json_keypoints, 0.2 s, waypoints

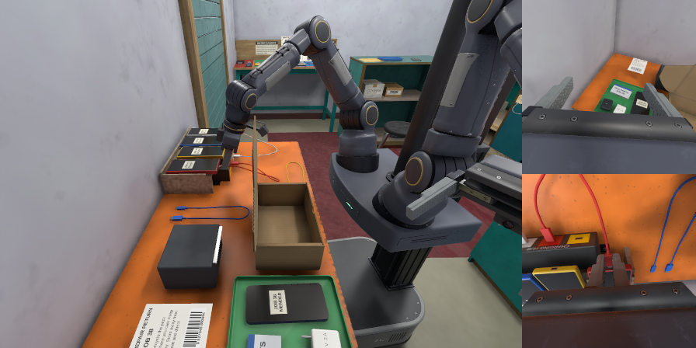R 571 -58 89, 28 -4 -96, 14 99 0, 11. L 303 474 277, 91 25 -33, 25 -97 -5, 110. Base. Camera 549 621 487, -11 -83 -55, -99 14 -1
{"right": {"points": [537.4, -53.2, 204.4, 569.3, -73.2, 89.4, 573.5, -42.6, 89.4]}, "left": {"points": [193.7, 444.1, 317.2, 318.8, 411.3, 273.7, 286.7, 537.1, 280.8]}, "base": [0.0, 0.0, 0.000]}

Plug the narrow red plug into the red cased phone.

{"right": {"points": [548.8, -55.3, 204.3, 582.0, -69.5, 89.4, 584.5, -49.7, 89.4]}, "left": {"points": [193.8, 443.9, 317.5, 318.9, 411.1, 274.1, 286.9, 536.9, 281.2]}, "base": [-0.3, -0.2, 0.000]}
